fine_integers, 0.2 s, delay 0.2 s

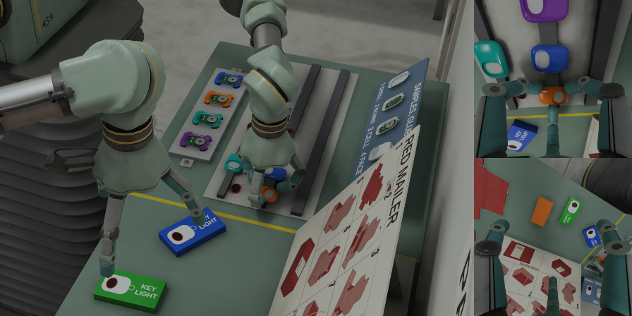R 464 -411 220, 0 0 -100, 0 100 0, 142, tips 0 -82 147, 71 41 147, -71 41 147. L 536 -74 0, 0 0 -100, 87 50 0, 39, tips 0 28 133, 23 -13 133, -24 -14 133. Camera 821 -1009 946, -26 70 -66, 93 36 2
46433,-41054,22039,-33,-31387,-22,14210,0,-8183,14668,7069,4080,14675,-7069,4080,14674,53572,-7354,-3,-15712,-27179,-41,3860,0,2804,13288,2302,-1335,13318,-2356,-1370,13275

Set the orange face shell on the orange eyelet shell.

46432,-41049,22040,-36,-31375,-25,14210,0,-8180,14669,7068,4080,14675,-7068,4079,14675,53599,-7366,755,-15712,-27180,-44,2361,0,2271,13070,1709,-952,12959,-1742,-987,12936
